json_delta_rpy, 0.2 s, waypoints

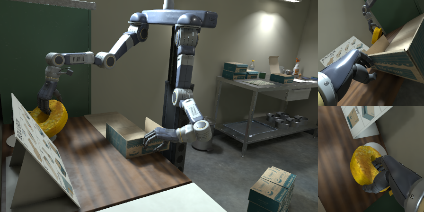R 650 -86 947, -34 -16 -93, 84 39 -37, 59, tips 16 7 125, 21 84 126, 4 79 125, -12 79 122, -27 85 109. L 404 370 869, 36 -41 -84, -55 63 -55, 25, tips 15 -27 124, 21 -67 126, 3 -67 125, -13 -68 121, -27 -70 109. Base. Camera 1044 1113 1358, -64 -71 -29, -76 65 8

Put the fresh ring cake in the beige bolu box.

{"right": {"position": {"x": -31.3, "y": 2.4, "z": 35.5}, "rotation": {"roll": -2.7, "pitch": 5.7, "yaw": -0.1}, "grip": 0.46, "thumb": {"thumb_x": -0.5, "thumb_y": 2.5, "thumb_z": 0.0}, "index": {"index_x": -0.3, "index_y": -1.3, "index_z": 0.0}, "middle": {"middle_x": 0.0, "middle_y": 0.3, "middle_z": -0.1}, "ring": {"ring_x": 0.0, "ring_y": -1.2, "ring_z": -0.3}, "little": {"little_x": 0.0, "little_y": -3.0, "little_z": 0.0}}, "left": {"position": {"x": 0.1, "y": -0.2, "z": -0.1}, "rotation": {"roll": -0.1, "pitch": -0.2, "yaw": 0.4}, "thumb": {"thumb_x": -0.1, "thumb_y": -0.6, "thumb_z": -0.9}, "middle": {"middle_x": 0.0, "middle_y": 1.0, "middle_z": -0.7}, "ring": {"ring_x": -0.2, "ring_y": -0.1, "ring_z": -0.1}, "little": {"little_x": -0.1, "little_y": 0.2, "little_z": 0.0}}, "base": {"forward": 0.3, "left": -0.6, "turn_left": 0.0}}
